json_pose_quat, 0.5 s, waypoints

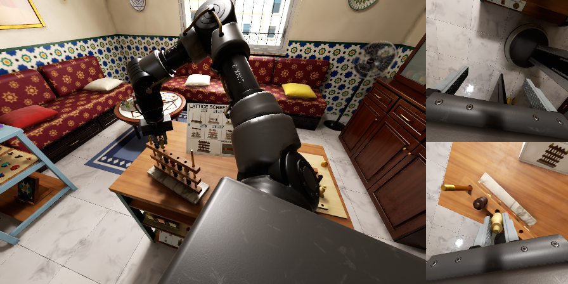R 519 -410 1026, 11 -9 -99, -64 -77 0, 22. L 376 88 1078, 0 0 -100, -97 -22 0, 110. Base. Head -62 40. Camera 90 -75 1443, 36 -68 -64, -88 -47 0
{"right": {"position": [0.519, -0.410, 1.026], "rotation": [0.024, 0.937, -0.341, 0.066], "gripper": 0.022}, "left": {"position": [0.376, 0.088, 1.078], "rotation": [0.000, -0.782, 0.623, -0.001], "gripper": 0.110}, "base": [0.000, 0.000, 0.000], "head": [-1.077, 0.696]}

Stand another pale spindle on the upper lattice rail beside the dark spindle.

{"right": {"position": [0.522, -0.413, 1.001], "rotation": [0.023, 0.938, -0.341, 0.067], "gripper": 0.000}, "left": {"position": [0.376, 0.087, 1.078]}, "base": [0.000, 0.000, 0.001], "head": [-1.076, 0.697]}
